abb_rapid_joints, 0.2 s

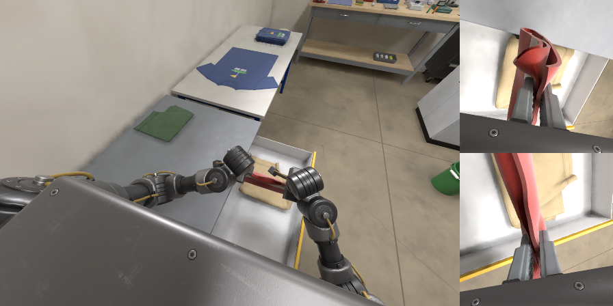R joints 11 5 -33 120 -9 -107 -48, 455 -100 948, 39 0 -92, 92 1 39, 10. L joints 26 16 -61 118 33 -108 121, 458 91 948, 39 0 -92, 92 1 39, 10. Torso joints 868. Base. Head 20 54. Camera 119 24 1554, 55 20 -81, 34 -94 0
T_ROB_R: MoveAbsJ [11.0,4.8,-33.1,119.7,-9.2,-106.9,-48.5], vmax, fine, tool0;
T_ROB_R: g_MoveTo 9.6;
T_ROB_L: MoveAbsJ [25.6,15.5,-61.2,117.8,32.7,-108.3,120.9], vmax, fine, tool0;
T_ROB_L: g_MoveTo 9.9;
Set_torso [867.7];
Set_base [0.0,0.0,0.0];
Set_head [20.1,54.3];

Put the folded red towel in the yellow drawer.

T_ROB_R: MoveAbsJ [11.1,4.8,-33.4,119.6,-9.3,-107.0,-47.9], vmax, fine, tool0;
T_ROB_R: g_MoveTo 5.2;
T_ROB_L: MoveAbsJ [25.5,15.6,-61.1,117.8,32.8,-108.3,120.6], vmax, fine, tool0;
T_ROB_L: g_MoveTo 6.3;
Set_base [0.0,0.0,-2.0];
Set_head [19.9,54.3];
